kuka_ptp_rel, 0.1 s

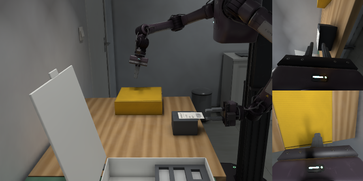R joints 69 28 -79 75 -66 -14 35, 580 -66 169, 19 26 -95, 98 5 21, 0. L joints -51 30 -33 85 70 39 -40, 198 311 79, 100 6 -5, -5 0 -100, 29. Torso joints 841. Base. Camera 381 1472 554, 12 -95 -29, -99 -12 -3

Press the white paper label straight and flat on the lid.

L: PTP_REL {A1 0.62, A2 -0.23, A3 0.21, A4 -0.37, A5 -0.20, A6 0.18, A7 0.23}
L: GRIP(26.0)
